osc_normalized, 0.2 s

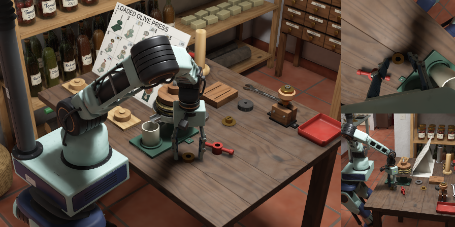R 320 -141 27, 1 0 -100, -70 71 -1, 65. Base. Camera -675 -991 1059, 61 57 -56, 68 -73 0

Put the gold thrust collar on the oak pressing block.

[-0.001, -0.001, -0.003, 0.000, 0.000, 0.000, 0.60, 0.000, 0.000, 0.000]
